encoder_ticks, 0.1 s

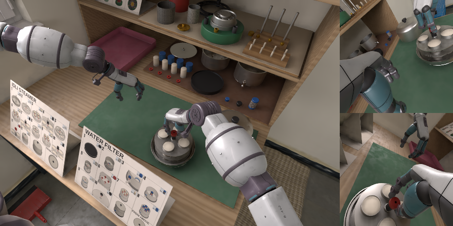R joints 89 46 -77 107 87 -56 -23, 647 -46 166, 0 0 -100, 21 98 0, 1, tips 6 43 153, 40 72 155, 9 56 86. L joints 126 63 -122 113 81 -32 10, 674 244 187, 0 0 -100, -73 68 0, 63, tips 21 -16 153, 34 -100 155, 9 -100 155. Torso joints 484. Base. Camera 201 -303 926, 53 34 -77, 58 -82 3
3059,2566,1171,3267,3035,1414,1791,1,6,43,153,40,72,155,9,56,86,3481,2761,658,3328,2971,1679,2163,63,21,-16,153,34,-100,155,9,-100,155,484,0,0,2048

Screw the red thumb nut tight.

3059,2566,1171,3267,3035,1414,1791,0,17,47,152,33,66,152,9,56,86,3482,2761,658,3328,2971,1679,2163,64,21,-16,153,34,-100,155,9,-99,155,484,0,0,2048
